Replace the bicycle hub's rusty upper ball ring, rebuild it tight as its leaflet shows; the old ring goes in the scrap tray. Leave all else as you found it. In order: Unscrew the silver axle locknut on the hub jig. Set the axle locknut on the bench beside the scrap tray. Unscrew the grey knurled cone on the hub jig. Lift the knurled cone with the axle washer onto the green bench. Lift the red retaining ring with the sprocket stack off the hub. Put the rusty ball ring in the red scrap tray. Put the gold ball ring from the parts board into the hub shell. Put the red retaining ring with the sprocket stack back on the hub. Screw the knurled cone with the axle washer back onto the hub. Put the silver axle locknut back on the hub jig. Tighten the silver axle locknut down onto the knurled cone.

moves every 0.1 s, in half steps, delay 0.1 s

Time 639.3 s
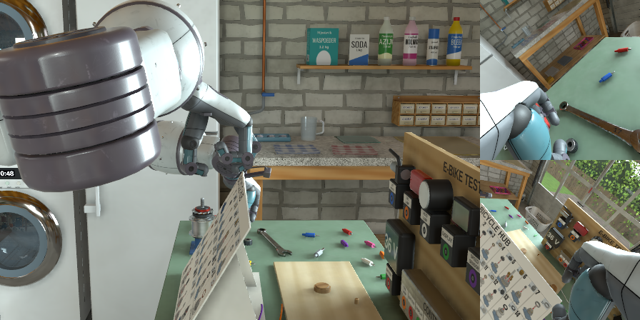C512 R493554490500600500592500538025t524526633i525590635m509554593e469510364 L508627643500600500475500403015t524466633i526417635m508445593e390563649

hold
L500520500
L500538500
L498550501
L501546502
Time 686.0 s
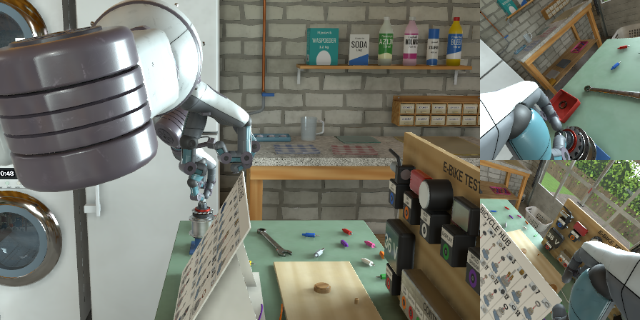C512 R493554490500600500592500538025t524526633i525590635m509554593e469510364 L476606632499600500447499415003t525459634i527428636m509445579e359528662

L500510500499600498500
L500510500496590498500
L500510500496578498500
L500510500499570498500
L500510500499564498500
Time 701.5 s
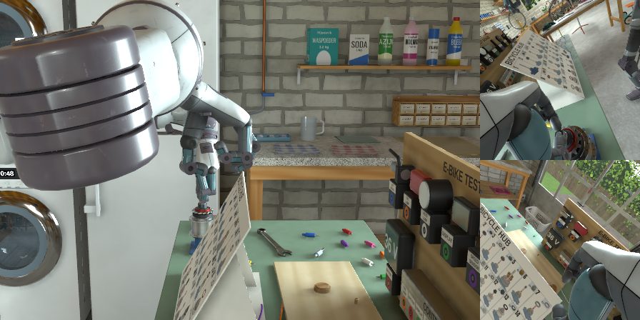C512 R493554490500600500592500538025t524526633i525590635m509554593e469510364 L477606632500600500474500596003t526459634i527428636m509445579e366528662

L500502500500494500500i500499500
L501502502500460500500t500501500
L500502503500422500500t500502500i500498500
L497500502500412500500t500504500i499496500
L496498501500420497500t500505500i499496500
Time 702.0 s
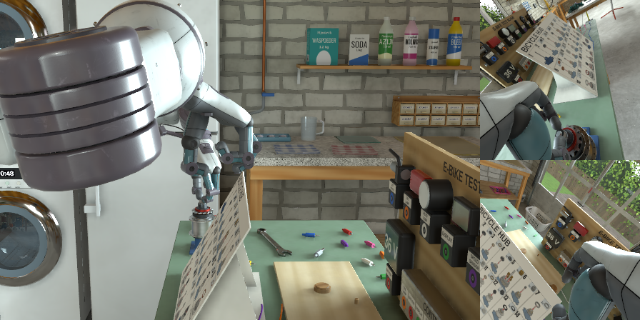C512 R493554491500600500592500538025t524526633i525590635m509554593e469510364 L477607632499600500442499581005t526461634i527426636m509445579e360527662

L498500501500428497500t500502500m500500501
L500500500500432497500t500499500i500498500m500501506
L500502500500436497500t499497499i500499499m500500507
L500500500502438499500m500500507
L497500500500440500500m500500507
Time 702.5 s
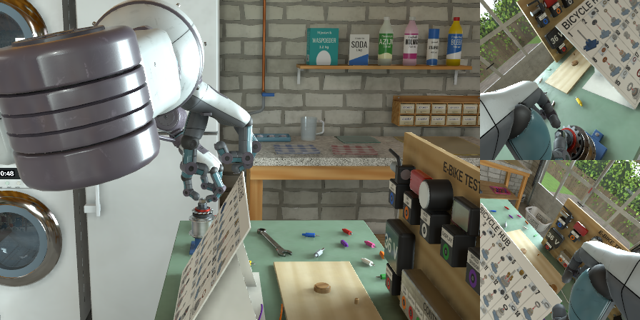C512 R493554490500600500592500538025t524526633i525590635m509554593e469510364 L477607632499600500404499528008t525462634i526422635m509445586e345523662

L497498500502440499500m500501506
L498500501502438499500m500500504
L500500500502438499500
L500502500502434499500m500500501
L500500500502426499500
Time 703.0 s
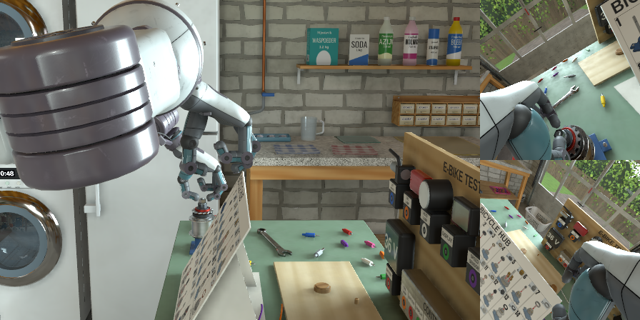C512 R493554490500600500592500538025t524526633i525590635m509554593e469510364 L476607632499600499403499474007t525461633i526422635m509445592e345523662

L500500500503420500500e551508502
L498500501503410500500
L500498500504392502500
L500498500504386502500
L502500499505388504500
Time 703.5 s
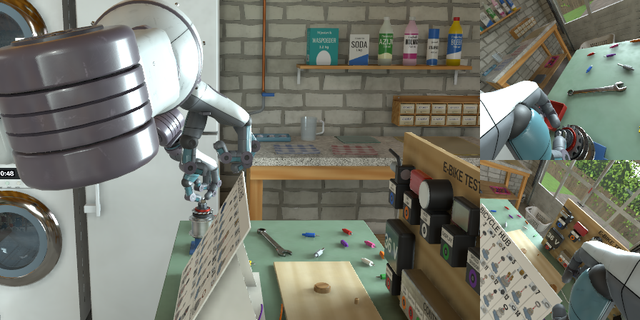C512 R493553490500600500592500538025t524526633i525590635m509554593e469510364 L476606632501600498445499416007t525461633i526422635m509446592e357526662

L499502498504388505500e625526481
L500500497504388505500
L500498497504410505500
L500500497504444505500
L497500500504472505500i501504500
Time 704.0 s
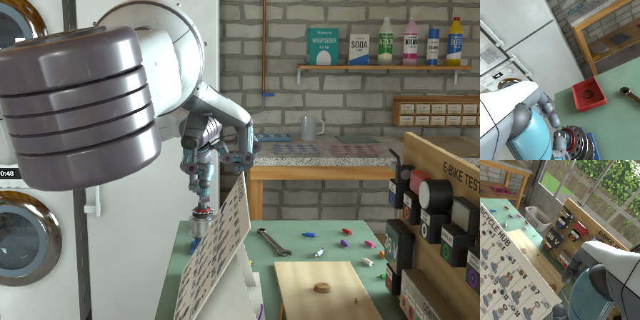C512 R493554490500600500592500538025t524526633i525590635m509554593e469510364 L476607632502600499530499405007t525461633i526422635m509446592e383533659

Li501505500
Li500505500
Li500505500
Li500505500
Li500501500
L502500499t500492497i501506496m500500499
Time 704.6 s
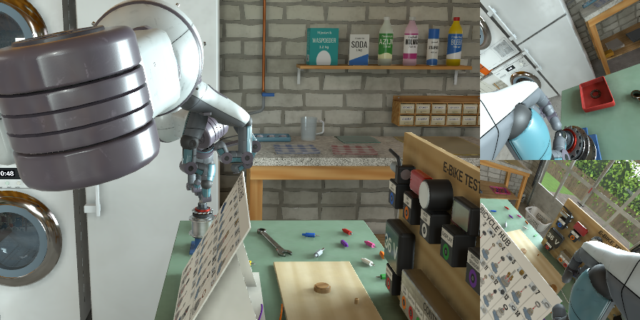C512 R493554490500600500592500538025t524526633i525590635m509554593e469510364 L476606632500600500537500407004t525461633i527429636m509446592e387534657

Lt501483492i503514491m500500496
L502500499t503476487i505522485
Lt503475486i505523484m500500496
Lt503474486i505525484m500500496
Lm500500496
Li505525483m500500496
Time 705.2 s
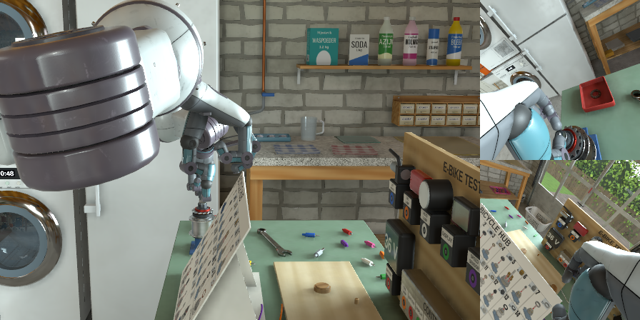C512 R493554490500600500592500538025t524526633i525590635m509554593e469510364 L476606632500600500537500407002t525459633i528428636m509446586e387534657

L503504500498532501500t503474485m500500496
L504504502498576501500e437480519
L502506503499608498500m500500496
L502508503499616498500
L503508500499618498500
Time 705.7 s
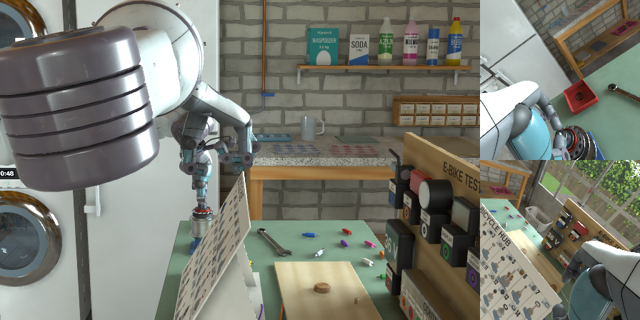C512 R493553490500600500592500538025t524526633i525590635m509554593e469510364 L476606632500600500495500400002t525459634i527428636m509446581e376531660

L503510500497616500500m500499499
L503510500499610498500
L502510499498600497500
L502510499496590498500
L502510499497580500500
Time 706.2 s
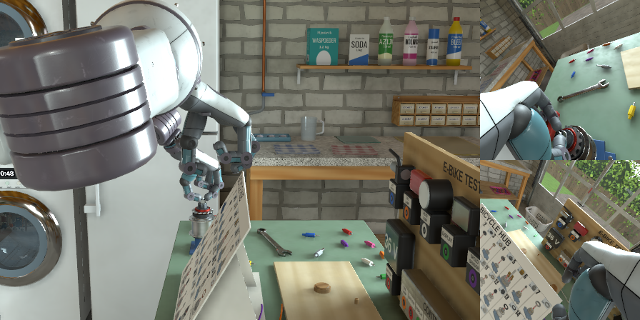C512 R493554490500600500592500538025t524526633i525590635m509554593e469510364 L476606633499600501411500454003t526459634i527428636m509445578e347524662

L500510497499570498500
L500510497499564498500
L500510497497562500500
L500510497497562500500
L500510497497562500500
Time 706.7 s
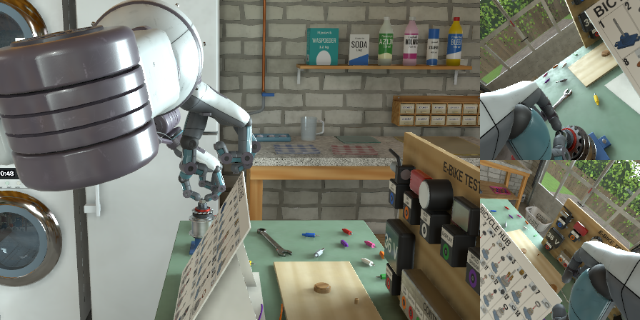C512 R493554490500600500592500538025t524526633i525590635m509554593e469510364 L477606633499600500401499512003t526459634i527428636m509445578e344523662

L500508497499560498500
L499508498500562500500
L499508498500566500500e541504502
L500508497497570500500
L500508497497578500500
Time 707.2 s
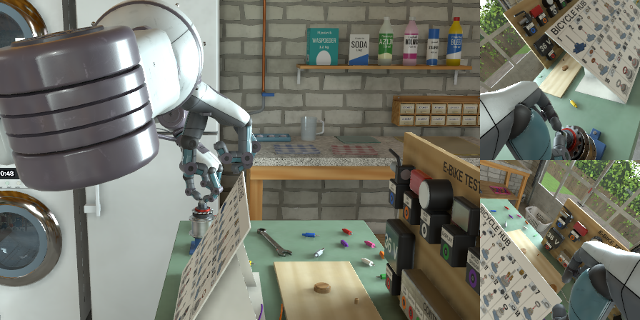C512 R493554490500600500592500538025t524526633i525590635m509554593e469510364 L477606632500600501421500561003t526459634i527428636m509445578e352524662

L499508498498590501500
L499508498498594501500
L499508498498564501500
hold
L500508500501506502500
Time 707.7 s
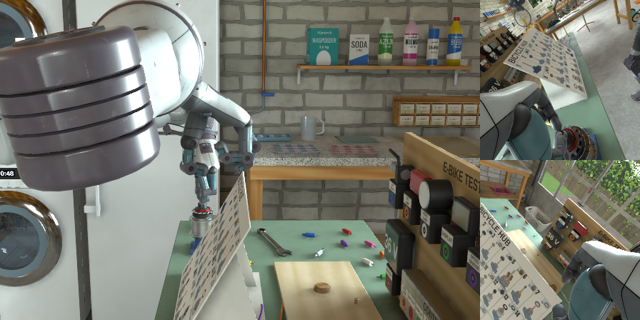C512 R493554490500600500592500538025t524526633i525590635m509554593e469510364 L477607632501600500472501596003t526459634i527428636m509445578e365528662

hold
hold
L500504500t501479489i504520488
L498502501t500493497i501507497
Lt500501500i500499500
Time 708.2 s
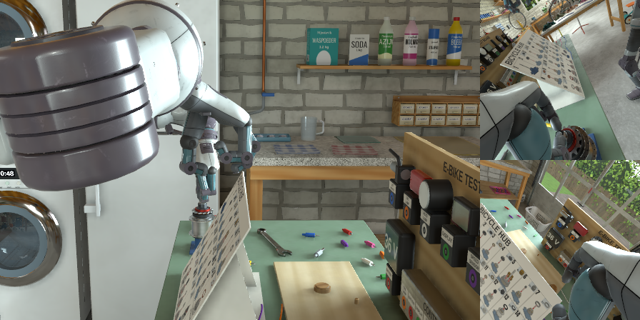C512 R493554490500600500592500538025t524526633i525590635m509554593e469510364 L477606632500600500474500596003t526460634i527428636m509445578e366528662

L498502501500494500500
L500502503500460500500t500501500
L500502503500422500500t500502500i500498500
L497500502500412500500t500504500i499496500
L496498501500420497500t500504500i499495500
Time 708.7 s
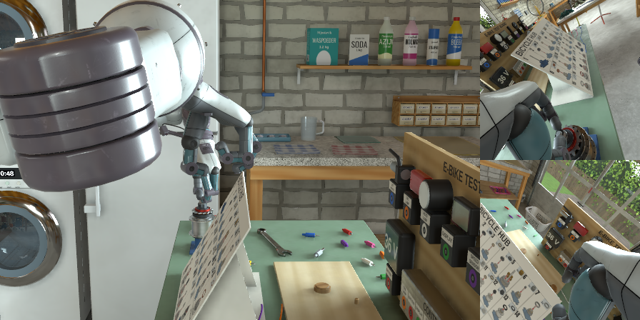C512 R493554490500600500592500538025t524526633i525590635m509554593e469510364 L477607632499600500449499586005t526461634i527427636m509445578e360527662

L497500500500428497500t500502500
L500502500500432497500t499499500m500501506
L500502500500436500500i500499499m500500507
L500500500502440499500t499498499i500500499m500500507
L498498501502440499500m499500507
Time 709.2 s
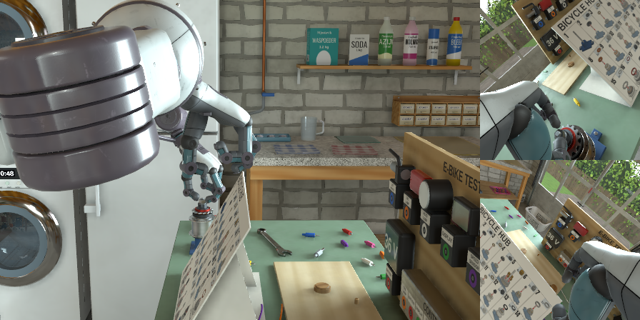C512 R493554490500600500592500538025t524526633i525590635m509554593e469510364 L477607632498600500406499533009t525463634i526422636m509445585e346523662

L497498500500438497500m499500506
L497500500500438497500m500500505
L500500500502438499500
L501500502503434500500
L500500500503426500500
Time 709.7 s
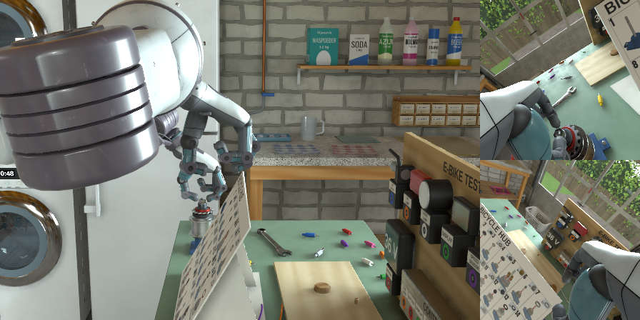C512 R493554490500600500592500538025t524526633i525590635m509554593e469510364 L476607632499600499401499486008t525462633i526422635m509445592e344523662

L499500498503420500500e547508503
L500500500503410500500
L501498502503396500500
L499502498504390502500e614524494
L500500497505388504500
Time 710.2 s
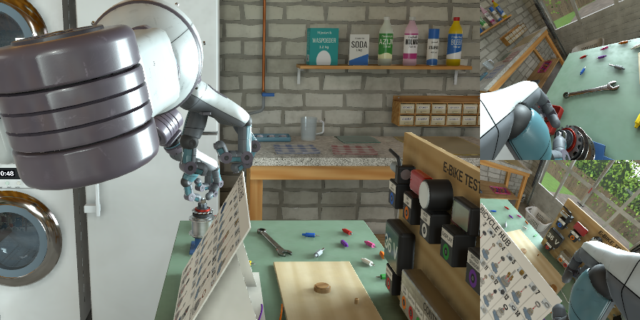C512 R493553490500600500592500538025t524526633i525590635m509554593e469510364 L476607633501600498445499416008t525462633i526422635m509445592e362527662

L500498497505388504500
L500500497504388505500e618526476
L500500497504412505500
L500498497504444505500i500501500
L497500500502472506500t499497500i500504500
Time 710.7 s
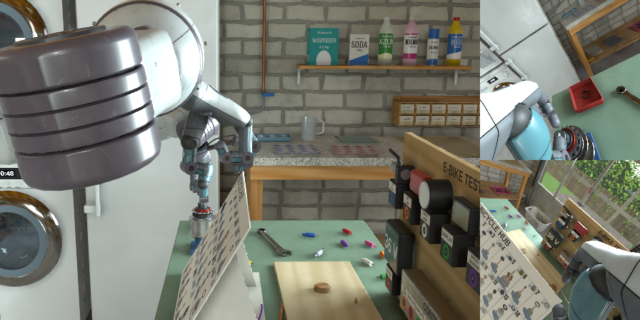C512 R493554490500600500592500538025t524526633i525590635m509554593e469509364 L476607632502600499525499403008t525462633i526422635m509445592e383532659

L497500500501488504500t500496500i501505500
Lt500496500i501505500
L500500500t500501500i501505500
Li500505500
Lt501495497i501505497
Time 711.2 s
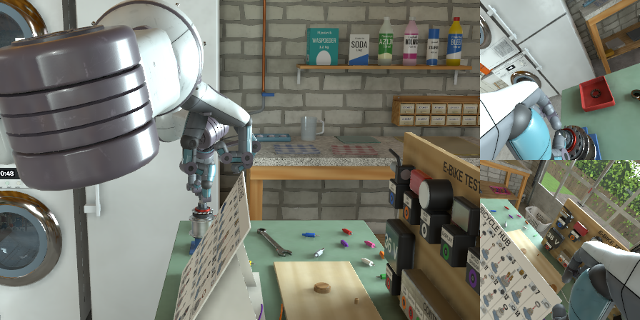C512 R493554490500600500592500538025t524526633i525590635m509554593e469510364 L476607632500600500538500407003t524460633i527428636m509445592e387533657

Lt502484493i503514491m500500497
Lt503475487i505521485m500501496
Lt503474486i504523484m500500496
Lt503473485i505525483m500500496
Lm500500496
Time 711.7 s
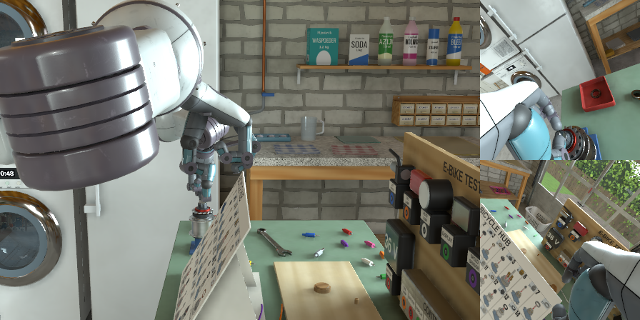C512 R493554490500600500592500538025t524526633i525590635m509554593e469510364 L476607632500600500538500407002t524460633i527428636m509446589e387533657

Lm500500496
L500502500500502500500m500500496
L500504500500534500500
L501504502499576498500m500500496
L501506502499606498500e406472524
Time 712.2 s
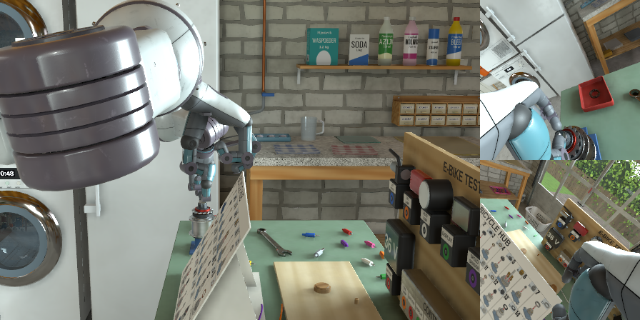C512 R493554490500600500592500538025t524526633i525590635m509554593e469510364 L476606632500600500523500403002t525459634i527428636m509445582e381532659

L501508502499616498500
L501508502499618498500m500499499
L501510502499618498500
L503510500499610498500
L502510499499600498500
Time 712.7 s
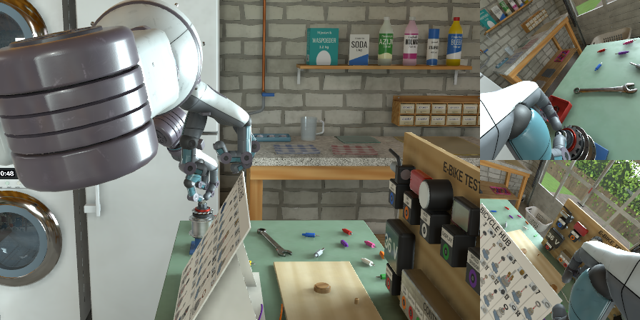C512 R493554490500600500592500538025t524526633i525590635m509554593e469510364 L476606632499600500438500421003t525459634i527428636m509445579e359527662

L502510499499590498500
L502510499497578500500
L502510499497568500500
L502510499499564498500
L499510498499564498500
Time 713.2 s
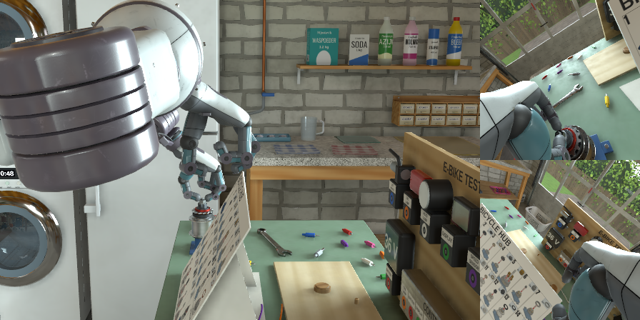C512 R493554490500600500592500538025t524526633i525590635m509554593e469510364 L477606632499600500401499484003t525459634i527428636m509444579e345523662

L499510498499562498500
L502510499497560500500
L502508499497560500500
L502508499500564500500
L502508499500568500500e541504502
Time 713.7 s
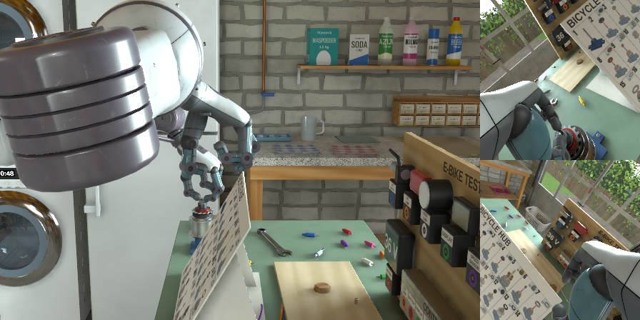C512 R493554490500600500592500538025t524526633i525590635m509554593e469510364 L477607632500600500407500537003t525459634i527428636m509444579e346524662

L500508497499570498500
L502508499499574498500
L500508497500588500500
L502508499498594501500
L502508499498564501500
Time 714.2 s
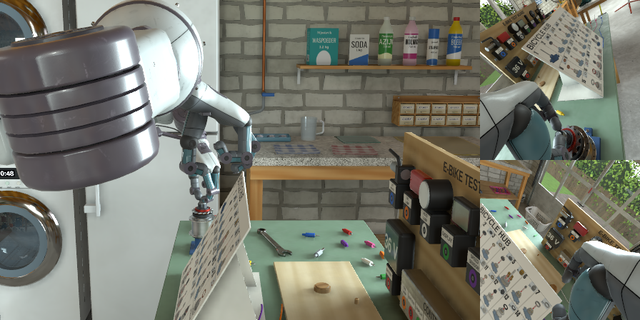C512 R493554490500600500592500538025t524526633i525590635m509554593e469510364 L477607632501600501448500585003t525459634i527428636m509444579e359526662

hold
L500508500501506502500
hold
hold
L500506500t501479489i504520488
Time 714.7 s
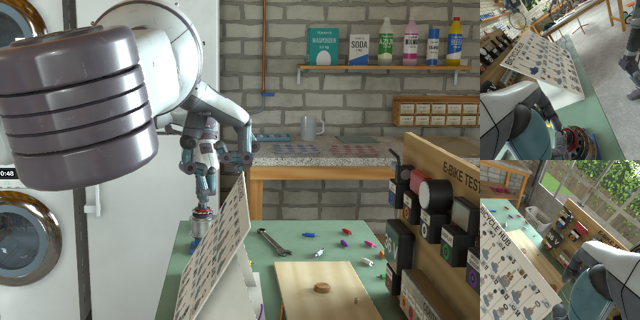C512 R493553490500600500592500538025t524526633i525590635m509554593e469510364 L477607632500600500474500596003t526459634i527428636m509444579e367528662

L500502500t500492497i501507497
Lt500501500i499500500
L500502500500494500500i500499500
L501504502500460500500t500501500i500498500
L500502503500422500500t500502500
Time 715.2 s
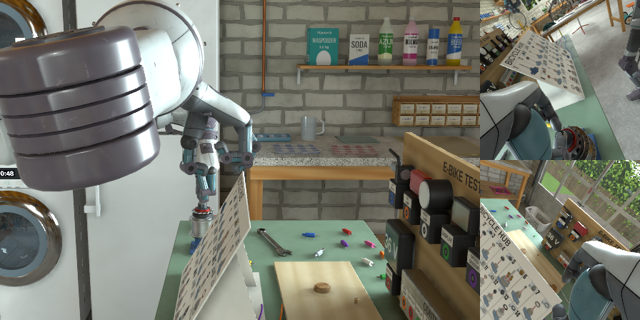C512 R493554490500600500592500538025t524526633i525590635m509554593e469510364 L477607631500600500472500596003t526460634i527428636m509444579e366528662

L497500502500412500500t500504500i499497500
L496498501500420497500t500505500i499496500
L498500501500428497500t500503500m500500501
L500502503502432499500t500499500i500497500m500501506
L500502500502436499500t499497499i500499499m500500507
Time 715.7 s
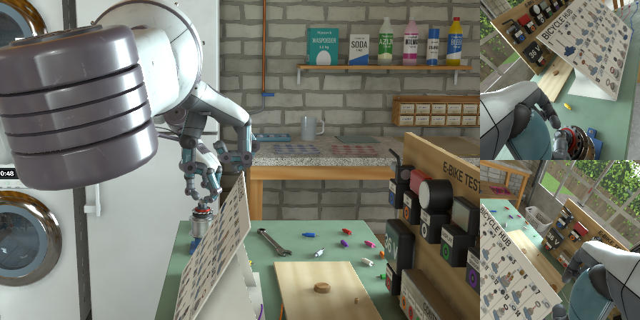C512 R493553490500600500592500538025t524526633i525590635m509554593e469510364 L477607632499600500419499558011t526465634i526423636m509444579e350524662

L498500501502440499500m500500507
L497500500500440497500m500500507
L498498501500440497500t499499500m500501506
L500500500502440499500
L500500500503440500500m500500502
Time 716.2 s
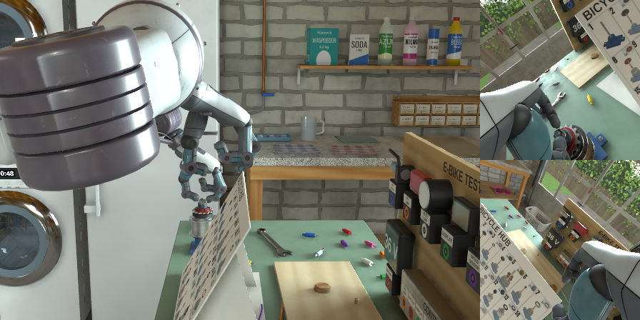C512 R493554490500600500592500538025t524526633i525590635m509554593e469510364 L477607632499600499400499508008t524462633i526422635m509446591e344523662

L500502500503436500500t500499500
L501500502503428498500
L500498503503420498500e544506503
L498498501503410500500
L500496500504394502500
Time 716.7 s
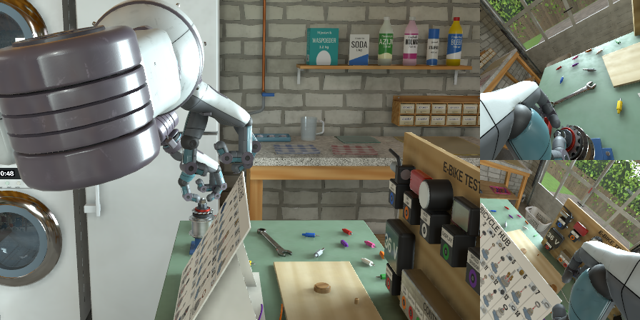C512 R493554490500600500592500538025t524526633i525590635m509554593e469510364 L476607632500600499413500451007t524461633i526422635m509446593e348524662

L500500497504388502500
L499502498504388505500e622524488
L500500500504388505500
L502498499504388505500
L498502497504408505500e595522478
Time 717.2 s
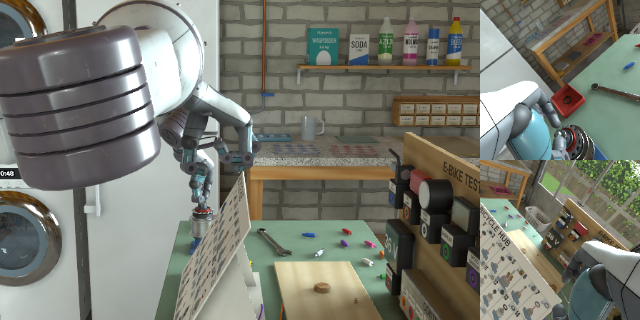C512 R493553490500600500592500538025t524526633i525590635m509554593e469509364 L476607632502600498490498401007t524461633i526422635m509446593e373529661

L500498497504440505500
L500498500504470505500t500497500i500504500
L500498500502488503500t500496500i501505500
L498500501t500496500i501505500
Lt500501500i501505500
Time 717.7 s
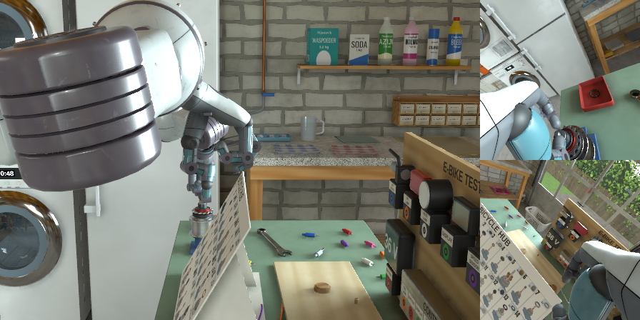C512 R493554490500600500592500538025t524526633i525590635m509554593e469510364 L476607632501600500538500407003t524459634i527426635m509446593e387533657

Li500505500
Lt501495497i501505497
Lt502484493i503513492m500500497
Lt503474487i504520486m500501496
Lt503473485i504523484m500500496
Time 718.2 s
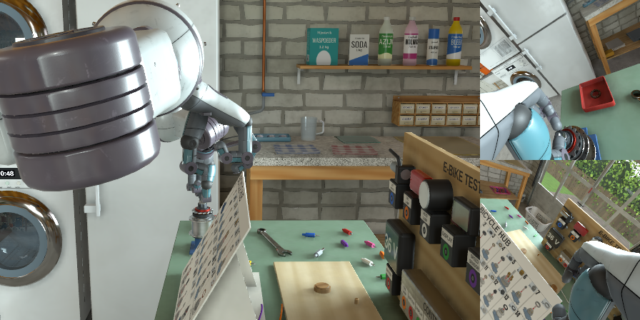C512 R493554491500600500592500538025t524526633i525590635m509554593e469510364 L476607632500600500538500407002t524460633i528429636m509446592e387533658

Lt503472484i504525483m500500496
Lm500500496
Lm500500496
Lm500500496
L500502500500526500500
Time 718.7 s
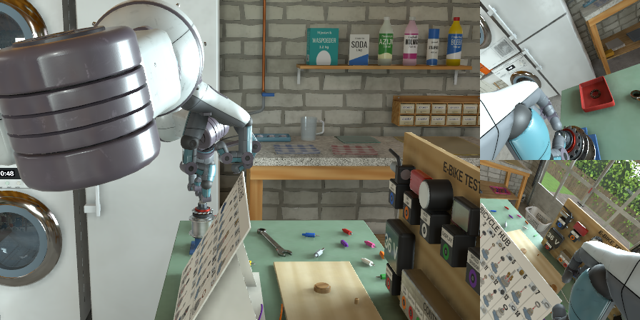C512 R493554490500600500592500538025t524526633i525590635m509554593e469510364 L476607632500600500538500407002t524459634i527428636m509446585e387533657

L498504501498568501500m500500496
L500506503500596500500
L500506503499606498500e401472520
L500506503499588498500m500498498
L500508500499558498500
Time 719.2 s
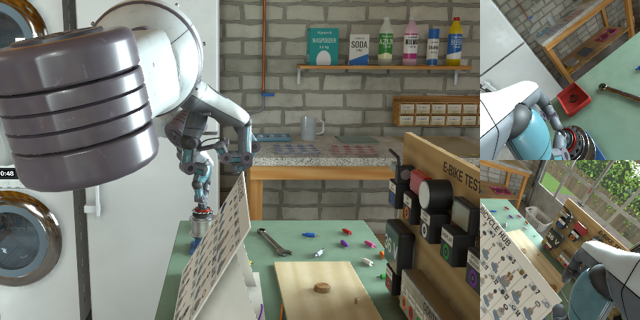C512 R493554490500600500592500538025t524526633i525590635m509554593e469510364 L476607632500600500482500402002t525459634i527428636m509446580e373529661

L500508500500536500500
L500508500500530500500
L500508500500528500500
L500508500499528498500
L500508500499528498500
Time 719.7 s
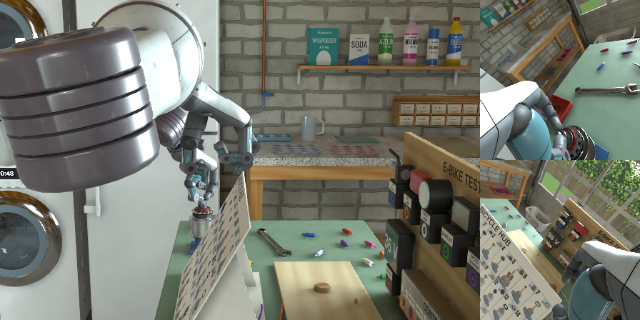C512 R493554490500600500592500538025t524526633i525590635m509554593e469510364 L476607632500600500447500415003t525459634i527428636m509444578e362527662

L500508500500528500500
L500508500500528500500
L500508500500528500500
L500508500500528500500
L500508500500528500500
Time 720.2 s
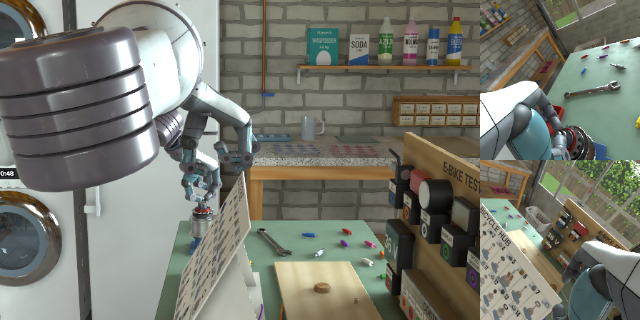C512 R493554490500600500592500538025t524526633i525590635m509554593e469510364 L476607632500600500429500430003t525459634i527428636m509444578e355525662

L500508500500524500500
L500508500500518500500
L500508500500512500500
L500508500500510500500
L500508500500510500500
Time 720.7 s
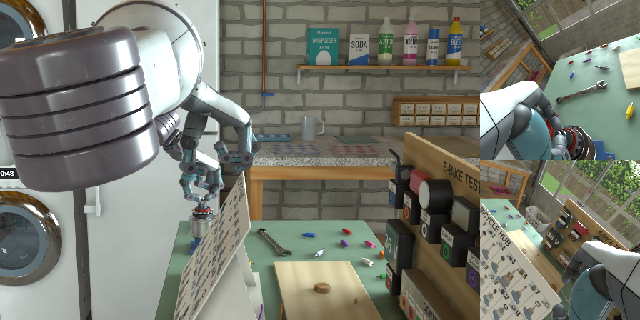C512 R493554490500600500592500538025t524526633i525590635m509554593e469510364 L476607632500600500418500443003t525459634i527428636m509444578e351525662

L500508500500512500500
L500508500500512500500
L500508500500510500500
L500508500500510500500
L500508500500510500500
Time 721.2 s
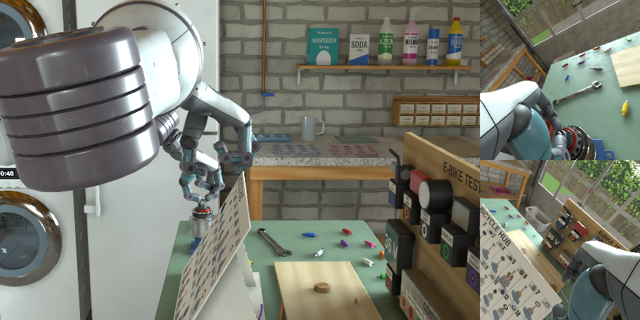C512 R493554490500600500592500538025t524526633i525590635m509554593e469510364 L476607632500600500413500450003t526459634i527428636m509444578e349524662

L500508500500510500500
L500508500500510500500
L500508500500516500500
L500508500500522500500
L500508500500528500500t501473484i506526481
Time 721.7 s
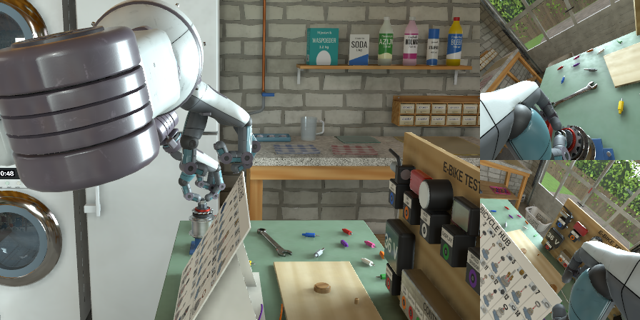C512 R493554490500600500592500538025t524526633i525590635m509554593e469510364 L477607632500600500410500457003t526459634i527428636m509444578e347524662

L500508500500528500500
L500508500500528500500
L500508500500528500500
L500508500500526500500
L500500500500492500500
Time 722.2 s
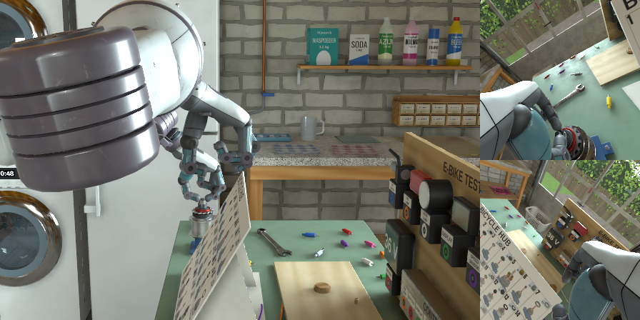C512 R493554490500600500592500538025t524526633i525590635m509554593e469510364 L477607632500600500402500478003t526459634i527428636m509444578e345523662

hold
hold
hold
hold
Lt500484492i503515491
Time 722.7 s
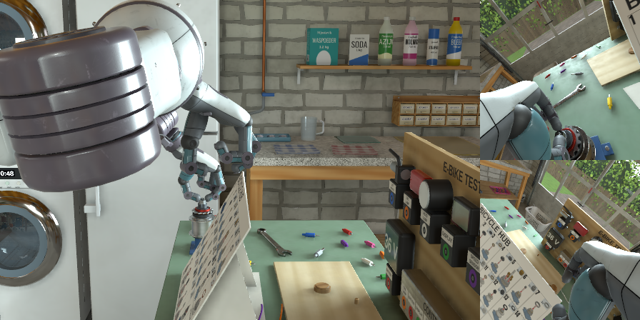C512 R493554490500600500592500538025t524526633i525590635m509554593e469510364 L477607632500600500403500475003t525459634i527428636m509444578e345523662

Lt500498499i500502499
Lt500501500i500499500
L500502500500500500500
Lt500502500i500498500
L500500500
L500490500t500505500i499495500
L500480500t500500499i500498499m500501506
L500474500t499502499i499496499m500503509
